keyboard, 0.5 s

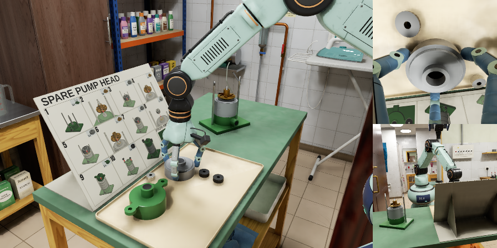R -15 468 729, 0 100 0, -95 0 -31, 86, tips 0 -50 147, 45 26 147, -45 26 147. Base. Camera 1296, 0 42 91, 100 -1 0

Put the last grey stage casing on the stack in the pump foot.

> x18 thumb 0 5 -1 index -13 -7 -2 middle 12 -8 -2
